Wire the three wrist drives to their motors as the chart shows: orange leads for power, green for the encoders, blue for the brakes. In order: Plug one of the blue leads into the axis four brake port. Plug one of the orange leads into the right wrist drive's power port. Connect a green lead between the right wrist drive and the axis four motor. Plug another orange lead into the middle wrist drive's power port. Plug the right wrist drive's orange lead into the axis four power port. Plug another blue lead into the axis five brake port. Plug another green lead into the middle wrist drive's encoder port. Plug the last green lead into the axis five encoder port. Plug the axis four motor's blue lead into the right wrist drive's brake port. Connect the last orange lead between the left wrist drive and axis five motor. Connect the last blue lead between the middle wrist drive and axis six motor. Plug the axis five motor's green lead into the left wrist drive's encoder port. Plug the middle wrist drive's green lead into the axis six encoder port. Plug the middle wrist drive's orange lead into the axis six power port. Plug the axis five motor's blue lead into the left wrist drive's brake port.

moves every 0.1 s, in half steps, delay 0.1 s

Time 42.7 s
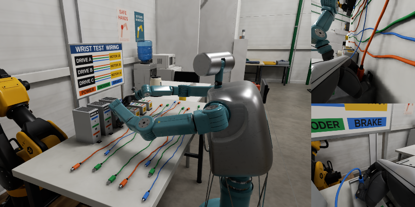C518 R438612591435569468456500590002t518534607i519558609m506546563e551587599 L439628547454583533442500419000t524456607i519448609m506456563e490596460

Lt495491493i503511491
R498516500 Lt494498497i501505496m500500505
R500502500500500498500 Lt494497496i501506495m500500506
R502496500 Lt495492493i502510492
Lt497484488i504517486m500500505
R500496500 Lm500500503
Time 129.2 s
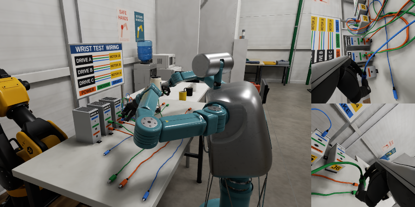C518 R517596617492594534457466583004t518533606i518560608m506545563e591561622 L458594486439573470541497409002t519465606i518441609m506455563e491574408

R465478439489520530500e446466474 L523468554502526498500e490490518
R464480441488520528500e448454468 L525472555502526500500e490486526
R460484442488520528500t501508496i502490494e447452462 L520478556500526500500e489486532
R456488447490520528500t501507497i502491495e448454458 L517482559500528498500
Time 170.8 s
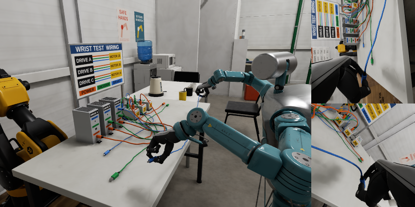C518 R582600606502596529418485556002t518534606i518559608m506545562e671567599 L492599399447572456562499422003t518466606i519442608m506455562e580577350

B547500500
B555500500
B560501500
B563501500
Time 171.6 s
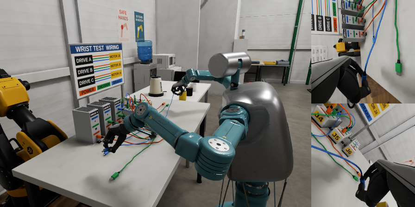C518 R536601627503596529418486556002t518534606i518559608m506545562e626567619 L446600419447572456562498422003t518466606i519442608m506455562e534577370

B539500500
B527500500
B515500500
R502498498500500502500
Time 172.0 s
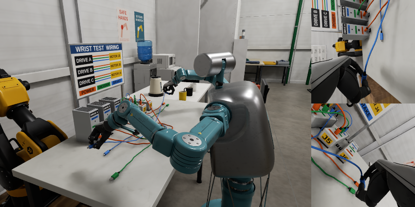C518 R524601632503596528418486556002t518534606i518559608m506545562e614567625 L434600424447572456562498422003t518466606i519442608m506455562e522577375

hold
hold
R500500500
Rt499507496
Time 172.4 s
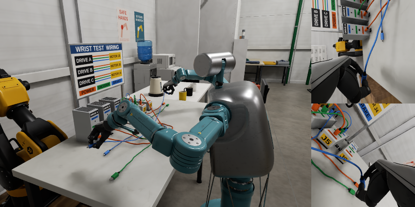C518 R525601632502596528418485556002t518534606i518559608m506545562e614567624 L434600424447572456562498422003t518466606i519442608m506455562e522577375

hold
hold
hold
R490490488495502505500 L500494520500504500500
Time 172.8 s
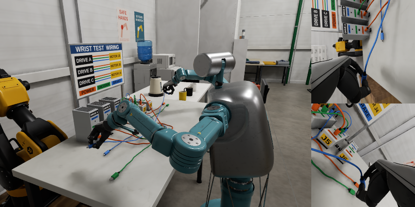C518 R525601632502596528418485556002t517534606i518559608m506545562e614567625 L434600424447572456562498422003t518466606i519442608m506455562e522577375

R479478473490504510500 L500484545500510500500
R470466460482508516500 L504474573500520498500
R463462455477510521500 L513468589500530498500
R454468459474512523500 L530462593500534498500
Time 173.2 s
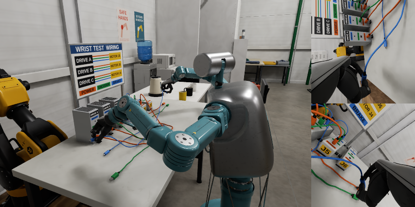C518 R519595624493598517423484562002t517534606i518559608m506545562e610564624 L435595438442573463551498414003t518466606i519442608m506455562e516577379

R446478465474512523500 L545464590500536498500
R440486474474512525500t501509496i502490494m500500501 L550466589502536498500
R438492482474512525500t501511495i502488493 L547468591502536498500t502491496
R436500494474512525500t502513494i503487492e470498497 L538476597500536498500e461492538
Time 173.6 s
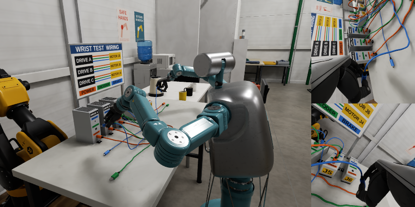C518 R506591618477597500432484571002t517534606i518559608m506545563e603563624 L444588457435573480528498404003t518466606i519442608m506455562e510577384

R434506504474512525500t501515492i503485490 L529484601500536498500t502492496
R433512516474512525500t502516491i504484489 L518492604501536496500t501492496
R435516524474512525500t502517491i504483489 L513496605503536497500i501508495
R437518533474512525500t502518490i503482488 L511498607502536498500
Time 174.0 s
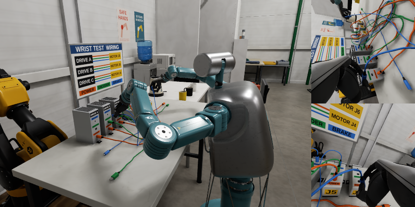C518 R491593619460590484441488580002t517534606i518558608m506545563e596565623 L449585480434575497502498400003t519467607i519442608m506455562e500577396

R440518540474512525500 L507502606502536498500
R441520544474512525500 L497508604500536498500
R444522547476512525500e478520497 L486514601500538498500e465504576
R454526551476512525500 L466524595502536498500t500490495i501510495m500500501
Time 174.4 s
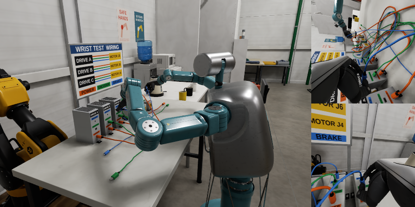C518 R478597627444578472449494586002t516534606i519558608m506545563e591570623 L449587502437576515476499403003t519467607i519442608m506455562e491578411

R467528556476512525500 L451530583502532498500t501488493i502511493
R481530555482510518500 L453530565500522500500t501486492i502513492
R493526550489506512500 L463522545t502485491i503515490
R501512531t503514493i502485491m500500499 L481510522502504500500t502484491i500516489
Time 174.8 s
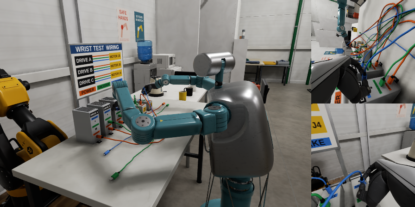C518 R473602638433566466455500590002t516534606i519558608m506545563e589575623 L440593517441576525460500408002t518466606i522443608m506455563e487580426

Rt503510495i502489493m500501498 Lt503483490i500517488
Rt503508496i501491494m500501499 Lt502486492i502514491m500500499
Rt502508497 Lt501490494i502510494
R500502500m500500501 Lt499492496i501508496
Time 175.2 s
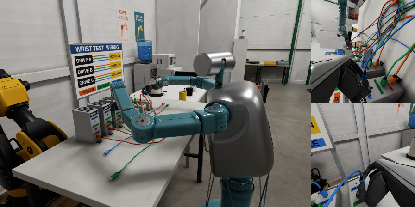C518 R473602640432565466456500590003t517534606i520558608m506546562e589575623 L439593518441576527459501409003t520467607i519443608m506455562e487581427

Li501508496
hold
hold
hold
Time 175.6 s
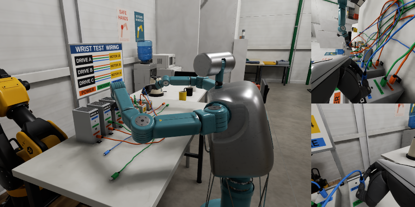C518 R473603640432565467456500590003t517534607i519558608m506546562e589575623 L439593518441576527459500409003t519467607i518442608m506455562e487581427

hold
R500498498
hold
hold
R502500500
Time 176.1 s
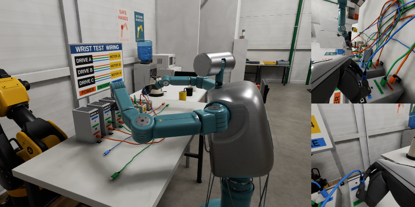C518 R474602639432565467456500590003t517534607i519558608m506546562e589575623 L439593518441576527459500409003t519467607i518442608m506455562e487581427

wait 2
R487502501 L498512500500502502500
R474504505 L494526501500504502500
R460508503500500498500 L489542504500506502500
R454508506 L484544507500506502500
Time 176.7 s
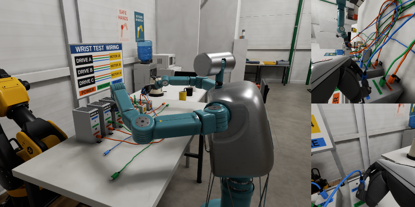C518 R470603640432565466456500590003t517534607i519558608m506546562e584576621 L438596518441576528458500409003t519467607i518442608m506455562e487583427

R451510508500500498500 L479534510
R456512506 L477516511500502500500
R470518506500502498500 L481506510
R485522503e480502489 L487500505
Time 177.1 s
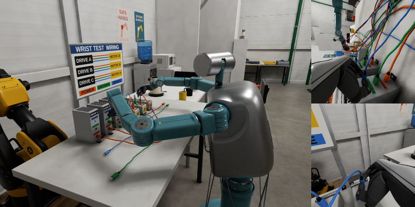C518 R461605641433566466455501590003t517534607i519558608m506546562e574577616 L434602520441576529455500411003t519467607i518442608m506455562e486585430

R496520501 L491498504
R500512502 L491498504
R500512502 Lt500491495i502509495m500500501
R500512500 Lt499489494i502511494
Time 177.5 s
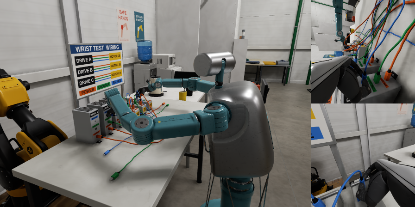C518 R460609641433567467456501590003t517534607i519558608m506546562e573578616 L432602521441576529455500411003t519467607i518442608m506455562e486585432

Lt500487493i503512493
R500508500t501511494i501490494 Lt500485492i503514492
Rt502513493i502489493 Lt500484491i501515490
Rt502515492i503487492 Lt501482489i498515489
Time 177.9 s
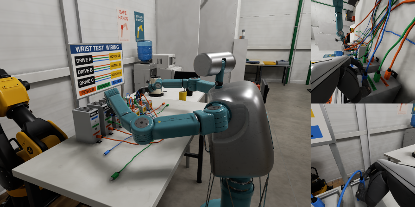C518 R460609641433567467456500590003t518534607i519558607m506546562e573578616 L432602520441576529455500411003t518467606i520443608m506455563e486585432

Rt502516491i503485491
Rt501518490i502484489
Rt502519489i504483489
hold
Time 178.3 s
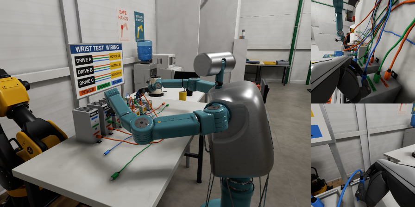C518 R460610642433567467456500590003t519534607i519558607m506546562e573578616 L432602521441576529455499411003t519467607i519443608m506455563e486585432

hold
R498512498t503526483i506477483 L489500502t502475482i504523482
R498518498t503528480i506476480 L481500502t503473480i505524480
R498524498502500498500i506475480 L477498501500502502500t503471479i506526479
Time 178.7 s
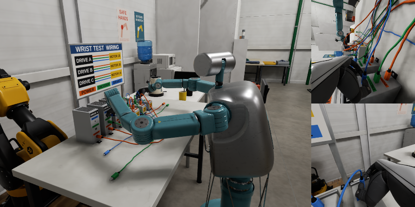C518 R460610642433566467456500590003t519534607i518558607m506546562e573578616 L432602521442576529455499411003t519467607i519443608m506455563e486585433

R497528497503500497500t503529479 L475500501
R497530497
R497532497 Lt500472478
R498530498501500496500
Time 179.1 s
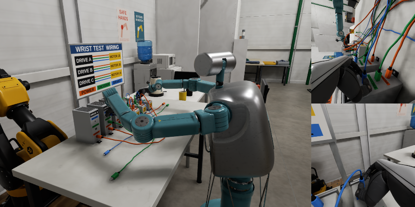C518 R460611641433567468456499590002t519534607i519558607m506546562e573579616 L430602522442575530453499412002t522465607i518442608m506455563e486585434

hold
hold
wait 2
R498510498 L495502497502500500500
R500498500 L503500497
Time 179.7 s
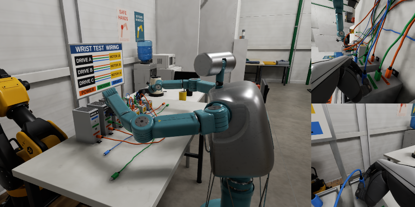C518 R460611641433567469456498590002t519534607i519558607m506546562e573579616 L430602522441575530453499412002t522465607i518442608m506455563e486585434

R500496500 L505500497
R500496498 L505500497500500500500t499472477i507527477
hold
Rt501525481i505477482
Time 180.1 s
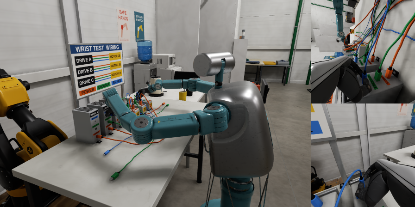C518 R460611641434568469456499590002t519535607i519558608m506546562e573578616 L430602521441575531453500412002t521465607i518442609m506455563e486585433

Rt501522484i505479485m500500499
Rt501521485i504480486
Rt501524483i505478484
Rt502526480i506476481m500500501
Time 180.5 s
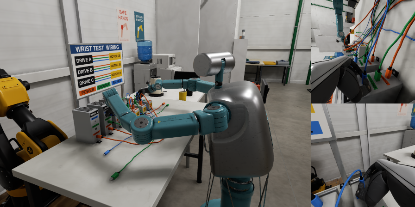C518 R460611641434568469457499590002t519534607i518558608m506546562e574578616 L430602521441575531453500412002t521465607i518442609m506455563e486585433

Rt502528478i506474479
Rt501516491i503485491m500500501 L502500498t499484490i504516490
R500502500t501500500i500499500m500500499 L500500500t501500500i500501500
Rt500499500i500501500 L498500500t500501500i500499500
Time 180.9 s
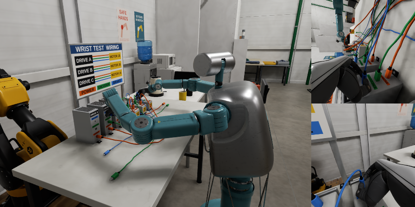C518 R460611641434568469456499590002t518535608i518558608m506546563e573578616 L431602521441575531453500412002t521465608i518442609m506455563e486585433

R500504500t500498500i500502500 Lt500502500i500498500
R504504501t500498500i500502500 L498498500t500502500i500498500
R509504504t500497500i499503500m500500501 L498492500t500503500i500497500
R519494508t500492500i499508499m500499505 L505482497t499507500i499492499m500501504e499484494
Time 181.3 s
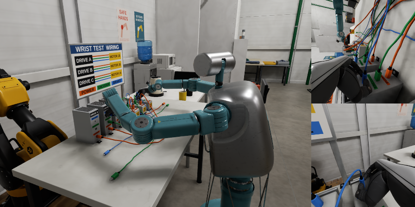C518 R461611642433568469456499590006t518532608i518561609m506546562e574579616 L430601521441575531453500412006t521468608i518439609m506455563e486585433

R528478512t499494500i499507499m500499506 L519470490t497507501i499492499m500502507
R543456520505498497500t499496499m500500506 L534458475500494500500t497504499i499495499m500502508
R556440525510494490500i500501500m500500506 L546450457500486500500m500500506
R558438525516492483500m500500505 L546454443500478502500t498500498m500500504
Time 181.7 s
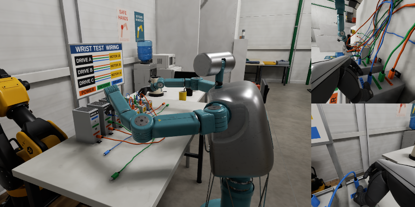C518 R467606645435570470456497590015t518526607i517568608m506545568e582575620 L435595518440575529456500410015t519474608i517432608m506457571e487581426

R547448521521490478500m500499505e519460506 L535468436500470502500t499500499m500500503
R536462514524488475500 L522484431500466500500
R531468515526488473500 L510494428500464500500
R531472515526488473500 L504498425500464500500
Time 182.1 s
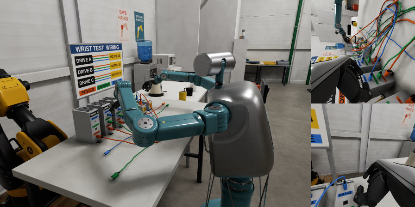C518 R477596649449583477448491585014t517526607i517568608m506544574e585568621 L441589503434574515476499403015t517474606i517432608m506457574e491579412

R529476515526488473500 L496502425500464500500
R529484515526488473500 L490504424500464502500
R531488517526488473500 L488506424500464502500
R531494517526488473500 L486508423498464500500e523492460
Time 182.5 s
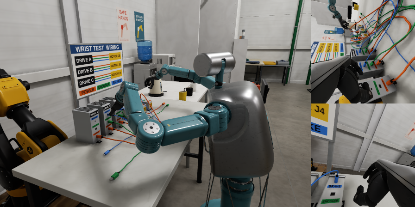C518 R484592653467594491439486578014t517526607i517568608m506544574e585564620 L440589487432573498502499400015t517474606i517432608m506457574e496579401

R531500517526488473500 L486508423498462500500
R527508516526488473500 L486508423500462502500
R525516516528488474500e502488498 L486508423500464502500
R524524513528488474500 L486508423500464502500
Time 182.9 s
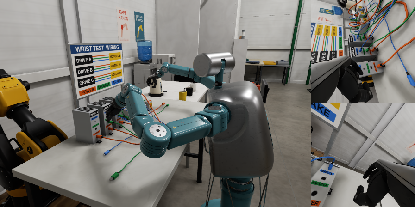C518 R491593657486599508430485569014t517526607i517568608m506544574e586562620 L438591470434572479529499404015t517474606i517432608m506457574e501578394

R520528513526488473500 L486512425500464502500
R517532514526488473500 L487520429500464502500
R514536511526488473500 L488528434498464500500
R512540509526488473500 L489536438498464500500
